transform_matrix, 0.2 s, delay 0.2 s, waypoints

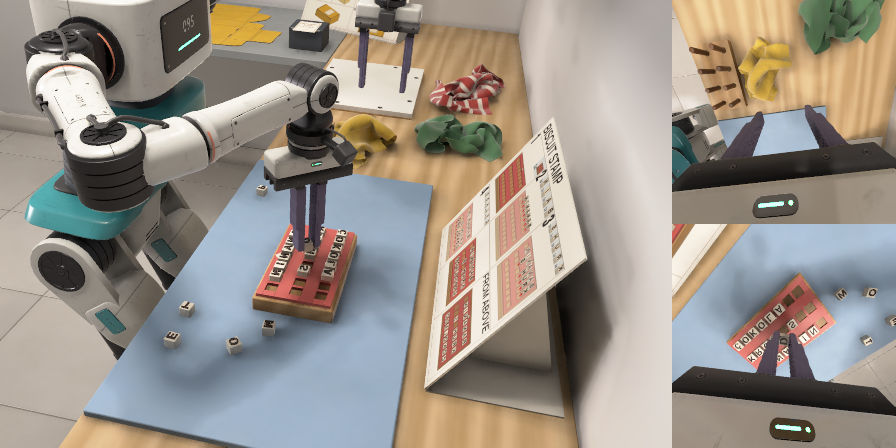R 427 -233 94, 0 0 -100, -77 -64 0, 17. L 482 226 204, 0 0 -100, 100 -2 0, 77. Base. Camera 602 -1035 664, -13 83 -55, 98 19 5
right matrix: 0.639 -0.770 -0.001 0.427 -0.770 -0.639 0.004 -0.233 -0.004 -0.002 -1.000 0.094; gripper: 0.017
left matrix: 0.016 1.000 0.002 0.482 1.000 -0.016 0.002 0.226 0.002 0.002 -1.000 0.204; gripper: 0.077
base: 0.000 0.000 0.000

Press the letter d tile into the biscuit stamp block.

right matrix: 0.118 -0.993 0.001 0.460 -0.993 -0.118 -0.003 -0.273 0.003 -0.001 -1.000 0.094; gripper: 0.000
left matrix: 0.010 1.000 0.002 0.481 1.000 -0.010 0.001 0.227 0.001 0.002 -1.000 0.204
base: 0.001 0.000 0.000
